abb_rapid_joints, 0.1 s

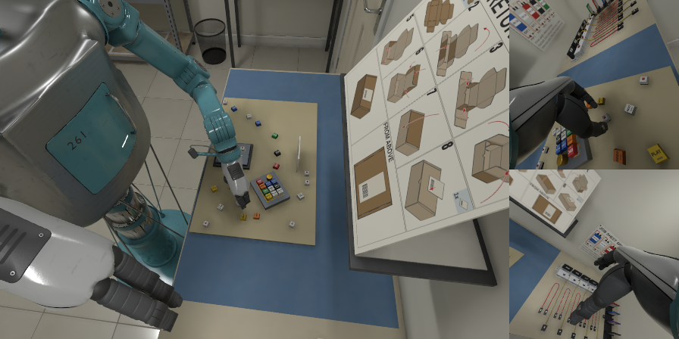R joints 126 54 -80 97 -92 97 -137, 472 -287 529, 0 0 -100, 100 0 0, 96, tips 15 -12 123, 21 106 124, 4 106 125. L joints 28 27 -48 107 31 -65 10, 426 69 47, -1 0 -100, -74 68 0, 21, tips 15 -22 124, 15 -71 125, 7 -43 74. Torso joints 404. Base. Camera 628 -307 818, -20 52 -83, 95 32 -3
T_ROB_R: MoveAbsJ [125.8,54.1,-79.8,97.0,-91.9,96.7,-137.5], vmax, fine, tool0;
T_ROB_R: g_MoveTo 96.0;
T_ROB_R: Set_thumb [15.0,-12.0,123.1];
T_ROB_R: Set_index [21.2,105.6,124.3];
T_ROB_R: Set_middle [4.0,106.3,125.3];
T_ROB_L: MoveAbsJ [27.6,26.7,-47.9,106.7,30.6,-65.4,9.7], vmax, fine, tool0;
T_ROB_L: g_MoveTo 20.8;
T_ROB_L: Set_thumb [14.6,-21.5,123.8];
T_ROB_L: Set_index [15.2,-71.3,125.1];
T_ROB_L: Set_middle [6.6,-43.4,74.0];
Set_torso [404.4];
Set_base [0.0,0.0,0.0];

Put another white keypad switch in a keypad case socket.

T_ROB_R: MoveAbsJ [125.7,54.2,-79.7,97.1,-91.9,96.7,-137.5], vmax, fine, tool0;
T_ROB_L: MoveAbsJ [23.4,22.9,-41.8,106.8,28.9,-68.2,4.2], vmax, fine, tool0;
T_ROB_L: g_MoveTo 20.9;
T_ROB_L: Set_thumb [14.7,-21.4,123.8];
T_ROB_L: Set_index [15.2,-71.4,125.0];
T_ROB_L: Set_middle [6.5,-43.3,74.1];
